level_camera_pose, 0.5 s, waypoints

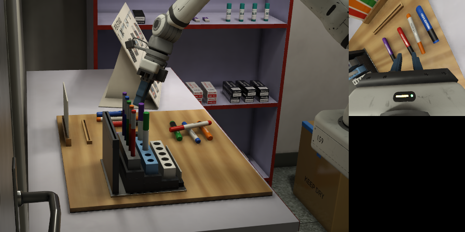R -77 546 1533, -32 91 -26, 18 33 93, 27. Base. Camera 630, 2 36 93, 100 -4 0
R481636633468591474518533593027 B500500500

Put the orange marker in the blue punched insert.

R478643641466594494484501599027
